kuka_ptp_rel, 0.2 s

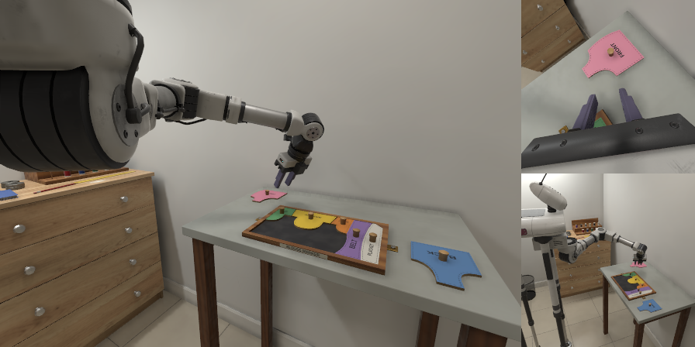R joints -45 99 103 91 108 93 -119, 829 121 81, 15 51 -85, 96 -29 0, 40. Torso joints 661. Base. Camera 168 -293 282, 77 60 -21, 61 -79 -1

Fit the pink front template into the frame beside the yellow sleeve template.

PTP_REL {A1 1.61, A2 -1.27, A3 0.61, A4 -10.60, A5 -1.05, A6 0.52, A7 1.28}
